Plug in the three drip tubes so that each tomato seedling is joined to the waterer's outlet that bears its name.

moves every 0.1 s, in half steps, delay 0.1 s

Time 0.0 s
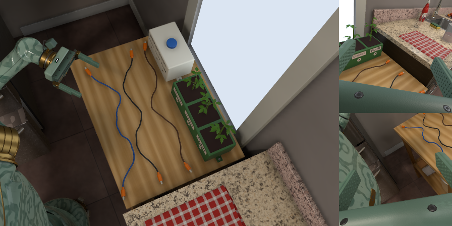C568 R461780249485530594598516510110e432810156 L458771381590513458458499409110e356798366

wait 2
L505500497499502498500
L514500488497506495500
L523500480494510494500
L533500473493512493500
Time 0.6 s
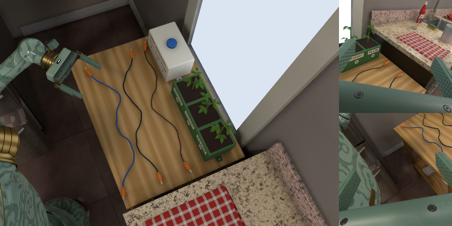C568 R461781249485530594598516510110e432810156 L460771379589511456456498410110e358799367

L539498464491516490500
L546496457487518487500
L552494448487522487500e547516516
L556494440487524487500e552512520
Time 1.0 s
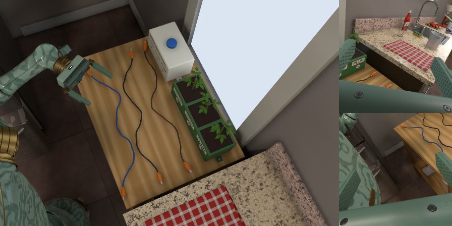C568 R461781249485530594598516510110e432810156 L468770371583500445445495417110e365802369

L558492432485526486500e559514520
L559488424484528487500e567514520
L561486415485530488500e572510521
L559486409485530488500e577504521
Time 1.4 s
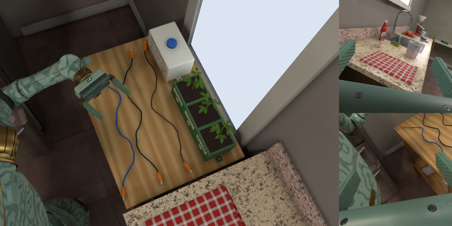C568 R462781249485530594598516510110e432810156 L481768356570486430429493430110e377805373

L555486407487530492500e577498521
L552488405489530495500e577492521
L546494404492528496500e574486520
L540500403494526499500e571480520
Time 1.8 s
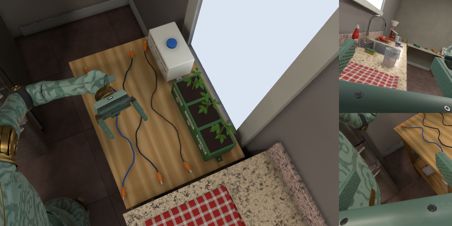C568 R462781249485530594598516510110e432810156 L492766337552476418415491449110e394805378

L537506408498522501500e569474521
L531512414501520504500e565470521
L527522422504518507500e559464520
L525530430507514510500e554460519
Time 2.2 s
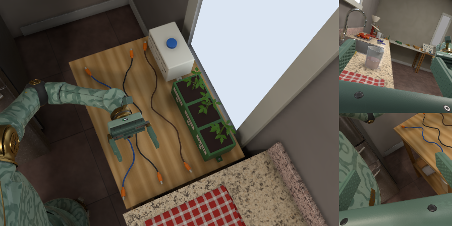C568 R462781249485530594598516510110e432810156 L500768318538475411408489463110e409800382

L523536441509510510500e547456519
L520544455512506511500e540456519
L519548468515504512500e532456519
L517552479515500512500e527456518
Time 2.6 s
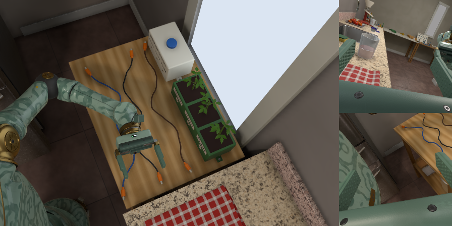C568 R462781249485530594598516510110e432810156 L504776307533484407406485469110e419792385

L515552490515498512500e518458517
L513552498515496512500e515460514
L512550507515494512500e512462514
L511546512516494509500e508468512
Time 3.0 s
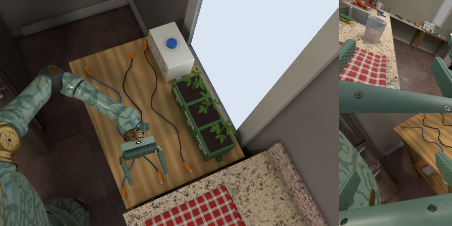C568 R462781249485530594598516510110e432810156 L508787305536496407408481466110e424784388

L510542515514494507500e507472510
L507534514512494507500e506476508
L506528515509494506500e502480506
L505522514506496506500e501484504
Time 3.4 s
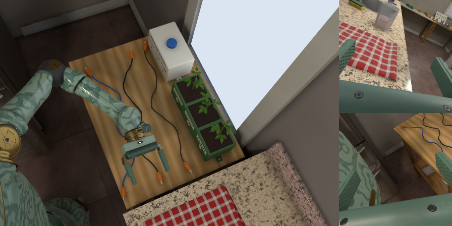C568 R462781249485530594598516510110e432810156 L510795308540507408411479460110e425778391

L502514511505498504500
L501508504503498501500
hold
hold
